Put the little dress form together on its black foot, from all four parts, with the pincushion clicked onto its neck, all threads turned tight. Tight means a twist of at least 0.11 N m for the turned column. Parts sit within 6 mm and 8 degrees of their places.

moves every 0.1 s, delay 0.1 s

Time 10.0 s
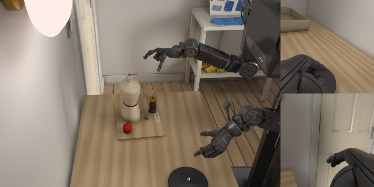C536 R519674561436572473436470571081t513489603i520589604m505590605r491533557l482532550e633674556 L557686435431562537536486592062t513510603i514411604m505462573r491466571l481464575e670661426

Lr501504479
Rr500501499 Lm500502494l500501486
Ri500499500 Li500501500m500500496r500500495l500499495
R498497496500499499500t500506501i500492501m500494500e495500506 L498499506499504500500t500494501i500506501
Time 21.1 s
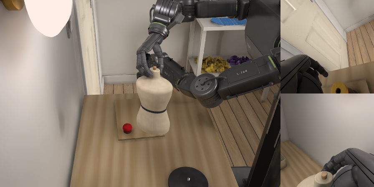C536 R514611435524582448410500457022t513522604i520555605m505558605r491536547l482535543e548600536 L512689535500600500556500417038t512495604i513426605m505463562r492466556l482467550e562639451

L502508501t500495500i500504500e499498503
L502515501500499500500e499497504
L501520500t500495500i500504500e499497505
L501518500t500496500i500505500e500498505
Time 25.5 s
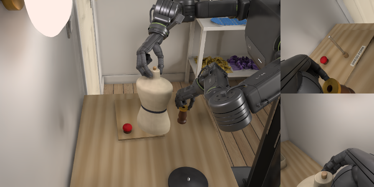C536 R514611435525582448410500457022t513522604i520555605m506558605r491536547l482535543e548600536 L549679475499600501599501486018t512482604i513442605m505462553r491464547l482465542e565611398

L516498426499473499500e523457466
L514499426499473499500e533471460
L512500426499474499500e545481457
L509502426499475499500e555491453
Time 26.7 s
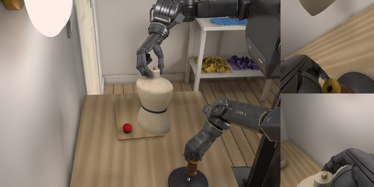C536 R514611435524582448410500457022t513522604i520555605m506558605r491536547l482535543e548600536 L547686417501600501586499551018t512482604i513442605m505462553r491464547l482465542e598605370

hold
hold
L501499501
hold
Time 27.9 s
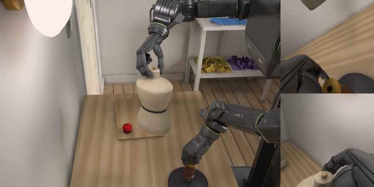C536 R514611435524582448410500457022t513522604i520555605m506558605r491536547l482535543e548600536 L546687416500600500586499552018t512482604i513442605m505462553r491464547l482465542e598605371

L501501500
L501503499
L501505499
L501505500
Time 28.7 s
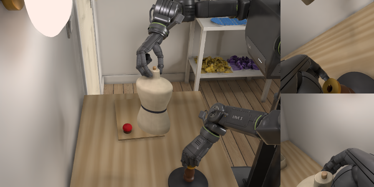C536 R514611435524582448410500457022t513522604i520555605m506558605r491536547l482535543e548600536 L546690416500600500586499552018t512482604i513442605m505462553r491464547l482465542e598607371

hold
hold
hold
hold
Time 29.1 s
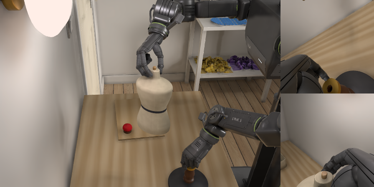C536 R514611435524582448410500457022t513522604i520555605m506558605r491536547l482535543e548600536 L546691416500600500586499552018t512482604i513442605m505462553r491464547l482465542e597608371

L501500501500514500500
L501500501500529500500e528500490
L502499501500545500500
L502499500500555501500
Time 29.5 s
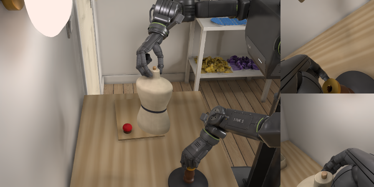C536 R514611435525582448410500457022t513522604i520555605m506558605r491536547l482535543e548600536 L546692416501600500593499537017t512482604i513442605m505462553r491464547l482465542e604608369

L502500500500558501500
L502499500500555501500e527495494
Rt501513497 L501499500501540502500
L500499500501523502500
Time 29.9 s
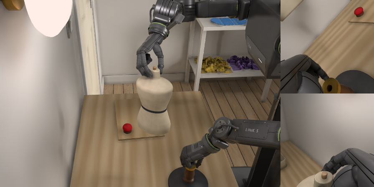C536 R514611435524582448410500457022t513522604i520555605m506558605r491536547l482535543e548600536 L546692416502600499597498478017t513481604i513441605m505462553r491464547l482465542e613606366

hold
hold
hold
hold
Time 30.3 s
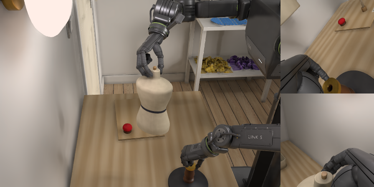C536 R514611435524582448410500457022t513522604i520555605m506558605r491536547l482535543e548600536 L546692416500600500594500465017t514482605i513442605m505462553r491464547l482465542e614606366

L504498500t500489497i502512497
L509498500t500496499i501504499
L513498505500499500500t500501500i500499500
L518498510500497500500t500503500
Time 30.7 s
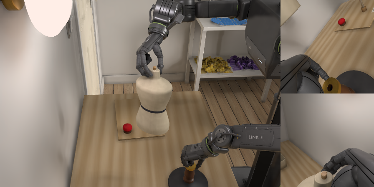C536 R514611435525582448410500457022t513522604i520555605m506558605r491536547l482535543e548600536 L547691416500600500594500465018t514480604i513439606m505462553r491464547l482465542e616605366

L523498512500496500500t500504501i500502500
L526499509500495500500t500504500i501503499
L526499501500495500500t500506500i501502499m500500501r500501501l500500501
L523499493500495500500t499505500i500502499m500501504r500501504l501502502
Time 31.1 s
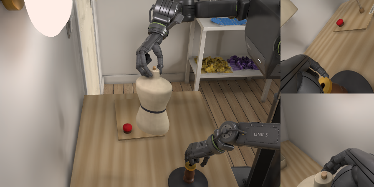C536 R514611435524582448410500457022t513522604i520555605m506558605r491536547l482535543e548600536 L553691419500600500595500468025t514484605i513432606m505462553r491464547l482465542e620606365

L517500485500495500500m500500505r500501503l500501503
L510500481500494500500m500500505r500501506l501502505
L501500479500494500500i498500500m500500505
L493500480500494500500i497498500m500501504
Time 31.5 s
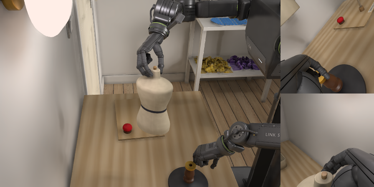C536 R514610435524582448410499457022t513522604i520555605m506558605r491536547l482535543e548600536 L558691414500600500596500474027t513489605i514435605m505463558r491466552l482467546e626605365

L485500486500495500500i497496500m500501503r500500502l500500502
L480499492499495500500i498495500
L478499501499495500500i499493500
L479499509499495500500l500500501
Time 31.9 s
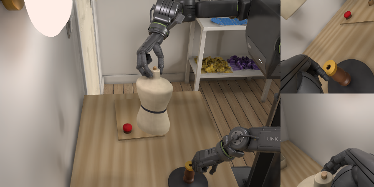C536 R514611434524582448410500457022t513522604i520555605m506558605r491536547l482535543e548600536 L554691409500600500598500479026t513489605i512436605m505464562r491466555l482467549e623605365

L484499518500495500500i500493501
L490499523500495500500
L499499525500495500500
L507499524500495500500i501503500
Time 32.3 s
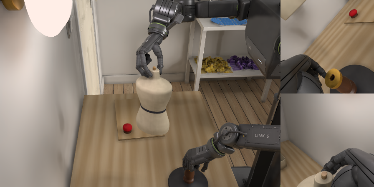C536 R514611435524582448410500457022t513522604i520555605m506558605r491536547l482535543e548600536 L549691415500600500599500485030t513489605i511428606m505464562r491466555l482467550e616606366

L515499519500495500500
L520499514500495500500i501504500
L523499505500495500500i501505500
L523499497500495500500i501507500
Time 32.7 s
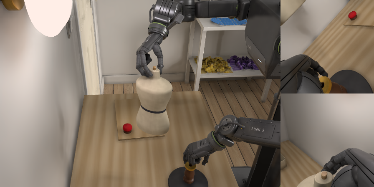C536 R514611435525582448410500457022t513522604i520555605m506558605r491536547l482535543e548600536 L553691420500600500599500490031t513489605i512427606m505464562r491466555l482467550e615607366

L520500489500495500500i500508499
L514500483500495500500i499507499
L505500478500495500500
L497500478500495500500
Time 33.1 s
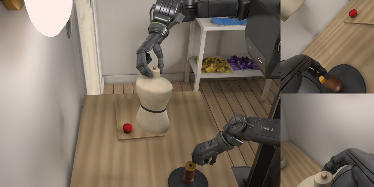C536 R514610435524582448410499457022t513522604i520555605m506558605r491536547l482535543e548600536 L558691417500600500600500495026t513489605i514437605m505464562r491466555l482467550e621606365

L489500482499495500500i499498500
L483500489499495500500i499496500
L479499498499495500500i499495501
L478499506500495500500i499493501
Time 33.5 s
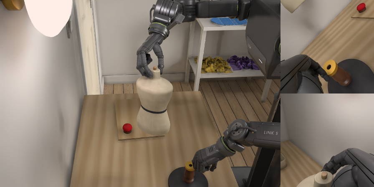C536 R514611434524582448410500457022t513522604i520555605m506558605r491536547l482535543e548600536 L555692411500600500600500500025t513489605i513439604m505464562r491466555l482467550e621606365

L480499514500495500500i499492501
L486499521500495500500i500493500
L495499525500495501500e473505505
L503499526500495501500i501499500
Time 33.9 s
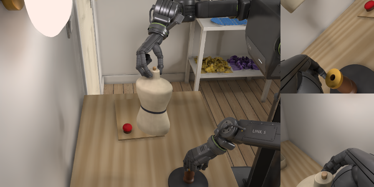C536 R514611434525582448410500457022t513522604i520555605m506558605r491536547l482535543e548600536 L549692415501600500600499506030t513489605i511430605m505464562r491466555l482467550e613608366

L511499522500495501500i501501500
L517499517500495500500i501504501
L522499509500495500500i501504500
L523499501500495500500i501506500
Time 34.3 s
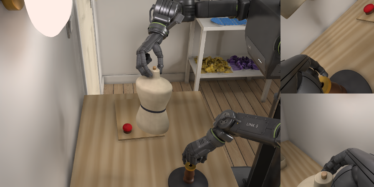C536 R514611435524582448410500457022t513522604i520555605m506558605r491536547l482535543e548600536 L552692421500600500599500511031t513489605i513427605m505464562r491466555l482467550e609609367

L522500493500495500500i500507500
L517499485500495500500i499507500
L510500479500495500500
L501500477500495500500
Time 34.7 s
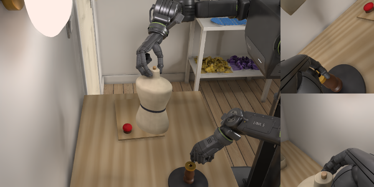C536 R514610435524582448410499457022t513522604i520555605m506558605r491536547l482535543e548600536 L558691419500600500599500516027t513489605i514436605m505464562r491466555l482467550e615608366

L492500480499495500500i498498500
L484500486499495500500i498496500
Rt503513497i499494499m499495499 L480500494499495500500i498494500
L478499502500495500500i499493500
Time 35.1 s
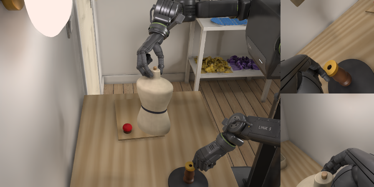C536 R514611434524582448410500457022t513522604i520555605m506558605r491536547l482535543e548600536 L556692413500600500598500522025t513489605i512438605m505464562r491466555l482467550e616608366

L479499511500495500500i500493500
L483499517500495500500i500494500
Rt501512496i499492497 L491499523500495500500
L499499525500495500500i501499500
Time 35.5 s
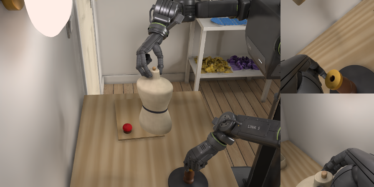C536 R514611434525582448410500457022t514523604i520556606m505558605r491536547l482535543e548600536 L549692416500600500596500527030t513489605i511430605m505464562r491466555l482467550e608610368

L508499524500495500500i501502500
L515499520500495500500
L520499512500496500500i501504500
Rt500513497i499493499 L523499505500495500500i501505500e502501500
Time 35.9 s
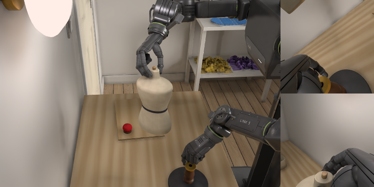C536 R514611435524582448410500457022t514522604i520555605m505558605r491536547l482535543e548600536 L551692422500600500595500532031t513489605i512428605m505464562r491466555l482467550e603613370

L523500496500495500500i500507500
L520500488500495500500i499507500
L513500481499495500500
L505500478500495500500i498500500
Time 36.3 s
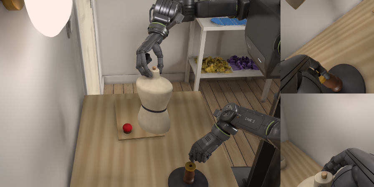C536 R514611435524582448410499457022t513522604i520555606m505558605r491536547l482535543e548600536 L557692421500600500593500537027t513489605i514436605m505464562r491466555l482467550e607612368

L495500479500495500500i498498500
L487500483500495500500i498496501
L481500490499495500500i499494501
L478499498499495500500i499492501
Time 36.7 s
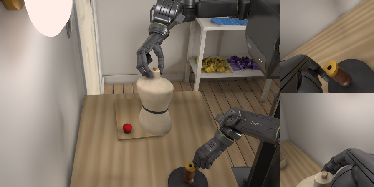C536 R514611434524582448410499457022t513522604i520555606m505558605r491536547l482535543e548600536 L555692414500600500591500542026t513489605i512437606m505464562r491466555l482467550e610610367

L478499507500495500500i500493500
L480499513500495500500i501494500
L484499512500495500500
L488499507500495500500
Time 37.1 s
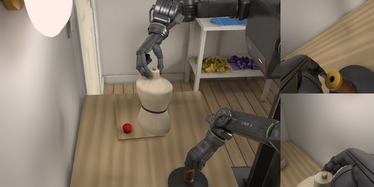C536 R514611435525582448410500457022t513522604i520555606m505558605r491536547l482535543e548600536 L548692417500600500588500547030t513489605i512429606m505464562r491466555l482467550e602612370

L494499500500495500500i501502500
L498499496500496500500i500503500
L501499497500497501500
hold
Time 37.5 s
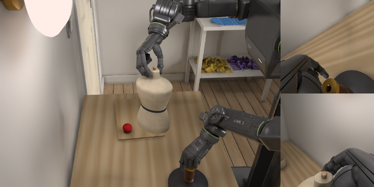C536 R514611435524582448410500457022t513522604i520555606m505558605r491536547l482535543e548600536 L546692416501600500586499551029t513489605i513431606m505464562r491466555l482467550e601612370

hold
L501499501
hold
hold
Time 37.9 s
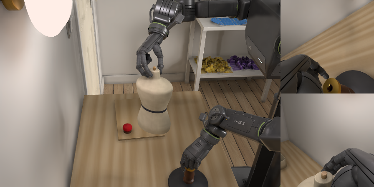C536 R514611435524582448410500457022t513522604i520555606m505558605r491536547l482535543e548600536 L546692416500600500585500552029t513489605i512432606m505464562r491466555l482467550e601613370

L504499502499500500500
L507499504
L506500511e490501504
L503500517
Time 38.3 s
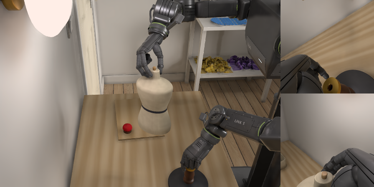C536 R514611435524582448410500457022t513522604i520555606m505558605r491536547l482535543e548600536 L548692417500600500585500552029t513489605i512432606m505464562r491466555l482467550e601613371

Rt500513496 L504499521
L507499521
L514499519i501504499e487502506
L519499514i501506499e484492506
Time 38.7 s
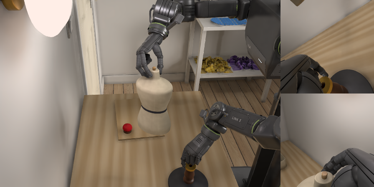C536 R514611435525582448410500457022t512522604i520555606m505558605r491536547l482535543e548600536 L549692422500600500585500552031t513489605i512428606m505464562r491466555l482467550e596614373

L523499506i500507499e490487502
L523499498i499506500e499487498
L520499490500499499500
L516500484i498501500
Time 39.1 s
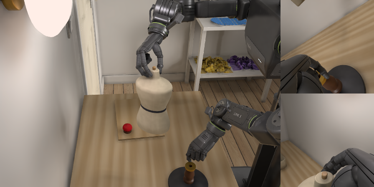C536 R514611435524582448410500457022t512522604i520555606m505559605r491536547l482535543e548599536 L555692424500600500586501552027t513489605i514436605m505464562r491466555l482467550e595611373

L509500480e527499489
L502500479i499497500e526499490
L494500481i499495500e519498493
L487499484i499494500e509495496
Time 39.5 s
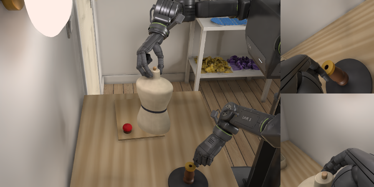C536 R514611434524582448410500457022t512522604i520555606m505559605r491536547l482535543e548600536 L557692418500600500585500552026t513489605i513438605m505464562r491466555l482467550e603610369

L482499491i499493501
L479499498i500493501
Rt502512497m500494498 L479499506
L482499511i501497500
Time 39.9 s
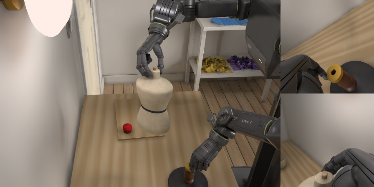C536 R514611434524582448410500457022t512522604i520555606m505559605r491536547l482535543e548600536 L552692415501600500585500553029t513489605i511431606m505464562r491466555l482467550e601609370

L487499508i501500500
L491499501i501502500
L495499497
Li500503500
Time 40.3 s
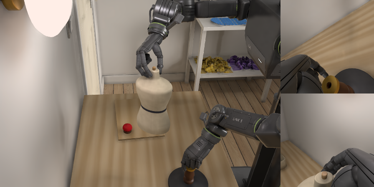C536 R514611435524582448410500457022t512522604i520555606m505558605r491536547l482535543e548600536 L547692416501600500585500552029t513489605i513431606m505464562r491466555l482467550e598609371

hold
hold
hold
hold
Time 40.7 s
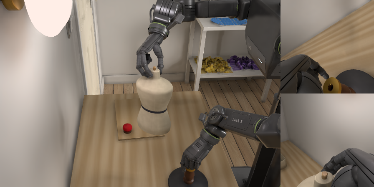C536 R514611435524582448410500457022t512522604i520555606m505558605r491536547l482535543e548600536 L547692416501600500585500552028t513489605i512433606m505464562r491466555l482467550e598609371

L501500501t500495500i500505500
hold
Li500505500
Lt500496500i500506500
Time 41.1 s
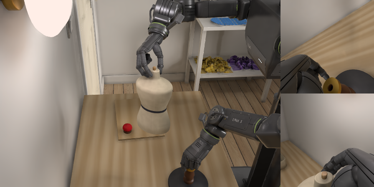C536 R514611435524582448410500457022t512522604i520555606m505558605r491536547l482535543e548600536 L547692416501600500585500552023t513485605i513437606m505464562r491466555l482467550e598609371

Lt500496500i500506500
Lt499496500i500501500
Lt500496499i501506499
L501500501500501500500t501489498i502513497m500500498r500500499l501500499
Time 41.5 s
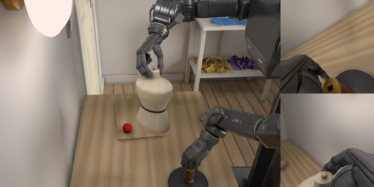C536 R514611435524582448410500457022t512522604i520555606m505558605r491536547l482535543e548600536 L547692416501600500585500552020t513483605i512438606m505464562r491466555l482467550e598609371

L501500501500508500500t502482495i503521494m500500497r500500497l501500498
L501499501500515500500t502481495i503521493
L502499502500521500500t502480495i502521494m500500497l501500498
L502499502500524501500t501481495m500500497r500500498l501500498
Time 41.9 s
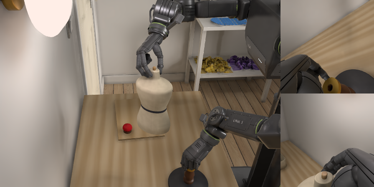C536 R514611435525582448410500457022t512522604i520555606m505558605r491536547l482535543e548600536 L547693416501600500590499544017t514482604i513441605m505464559r491466553l482467548e601609370

L502499501500525501500r500500498
L501499501500526500500m500500497r500500498l500500498
Rt503512497i499492498 L501499501500526500500
L501498501500526500500t498482495i504521493m500500498r500500498l500500498
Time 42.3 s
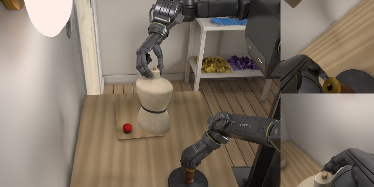C536 R514611435524582448410500457022t512522604i520555606m505558605r491536547l482535543e548600536 L547693416501600499598500519016t516481604i512440605m506464556r492466551l483467546e607607368

L501498501500525500500
L501499501500500500500t497482495m500499498r500499498l500499498
hold
hold
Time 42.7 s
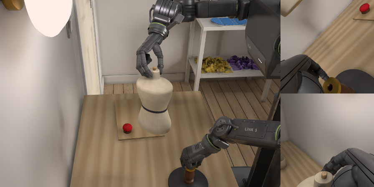C536 R514611434524582448410500457022t514522604i520555606m505558605r491536547l482535543e548600536 L547693416501600499600499502016t516481604i513441605m506463554r492466549l482467544e609607367

hold
Lt497482495r500499499l500499500
hold
L501499501500504500500
